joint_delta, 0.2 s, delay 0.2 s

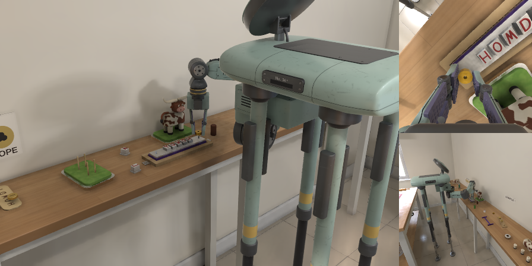R joints 75 101 -71 131 111 -97 -80, 560 -44 925, 0 0 -100, 67 75 0, 25. Torso joints 619. Base. Camera -578 923 1554, 70 -60 -40, -65 -76 0

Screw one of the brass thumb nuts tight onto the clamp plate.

R501491486508483506503493 B500500500
